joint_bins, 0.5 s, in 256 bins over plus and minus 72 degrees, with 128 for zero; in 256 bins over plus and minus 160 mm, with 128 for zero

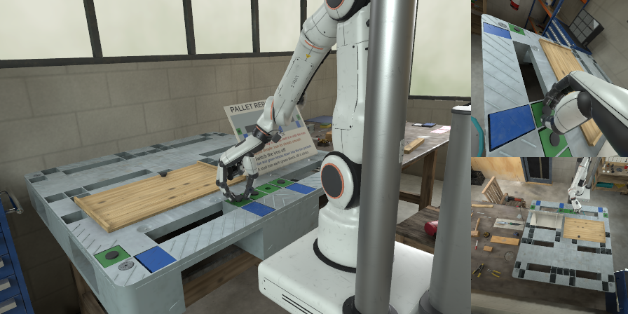R joints 21 -4 138 41 51 -120, 457 -12 1001, 1 0 -100, 70 71 0, 22, tips 21 43 176, 34 87 178, 9 87 178, -14 61 80, -31 59 72. Torso joints 573. Base. Camera -249 589 1396, 73 -62 -28, -66 -75 -6

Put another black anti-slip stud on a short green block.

128 128 128 128 128 128 58 128 121 128 128 132 128 128 133 128 128 128 128 128 128 128 128 128 128 128
